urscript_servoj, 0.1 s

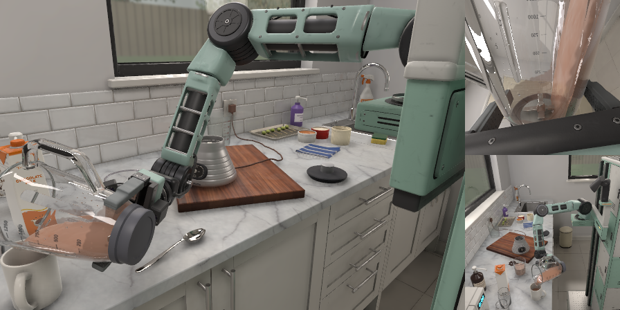R joints -19 82 29 93 73 63 86, 450 383 165, -59 81 0, 25 18 -95, 105. Torso joints 926. Camera 23 506 422, 72 -62 -31, -65 -76 0
servoj([-0.3356, 1.4308, 0.5132, 1.6159, 1.2679, 1.1074, 1.4948])
rq_move(12)
set_torso([0.926])

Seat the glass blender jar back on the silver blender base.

servoj([-0.3337, 1.4291, 0.5161, 1.6177, 1.2675, 1.1088, 1.4772])
rq_move(35)
